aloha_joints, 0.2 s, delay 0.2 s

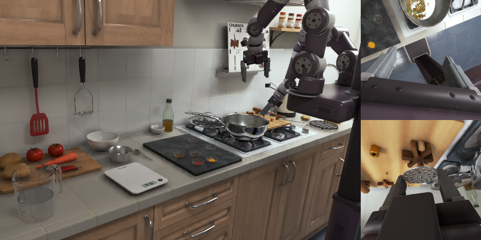R joints 17 49 32 88 122 24 20, 522 -247 126, 47 22 -85, -40 92 1, 66. L joints 10 -3 9 136 31 41 118, 318 158 393, 9 -32 -94, -49 -84 23, 94. Torso joints 975. Base. Camera -563 1348 603, 72 -63 -29, -64 -77 6
[0.172, -0.050, 0.149, 2.366, 0.532, 0.707, 2.052, 1.00, 0.292, 0.854, 0.553, 1.531, 2.123, 0.418, 0.353, 0.70, 0.975, 0.000, 0.000, 0.000]

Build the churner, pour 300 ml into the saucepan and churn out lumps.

[0.173, -0.051, 0.149, 2.366, 0.533, 0.707, 2.052, 1.00, 0.291, 0.944, 0.591, 1.431, 2.179, 0.433, 0.292, 0.64, 0.975, 0.000, 0.000, 0.000]
